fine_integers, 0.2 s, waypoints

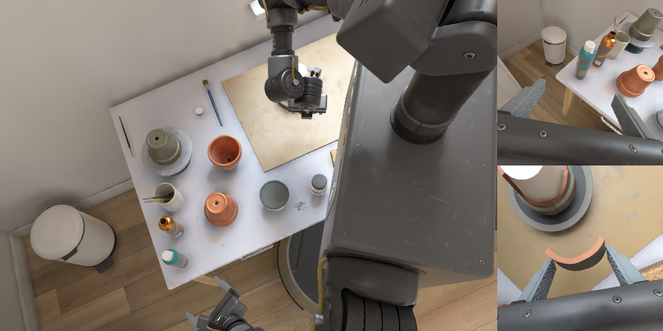R 231 -339 123, 3 -27 -96, -99 -13 0, 77. L 384 285 213, 71 -34 -61, -42 -91 0, 100. Base. Camera 161 253 1212, 18 -32 -93, -97 -23 -11
23068,-33867,12327,22060,-19444,3035,7671,38352,28517,21335,25978,-5778,12703,10000,0,0,0

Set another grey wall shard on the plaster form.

27149,-38072,11390,19540,-19194,5070,6702,38315,28496,21320,25971,-5781,12702,10000,-1,-11,3
